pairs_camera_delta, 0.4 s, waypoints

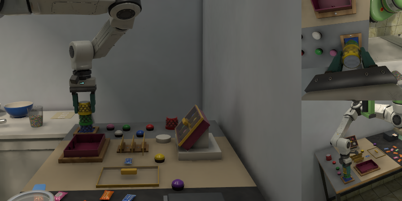R -254 35 1269, 3 97 22, -100 4 -6, 53. Base. Camera 403, -3 -97 -22

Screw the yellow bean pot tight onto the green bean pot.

position x=+0 y=+1 z=+0 rotation rx=+1.0 ry=+32.3 rz=+7.4 grip=-10 | base forward=+0 left=+0 turn_left=+0.0
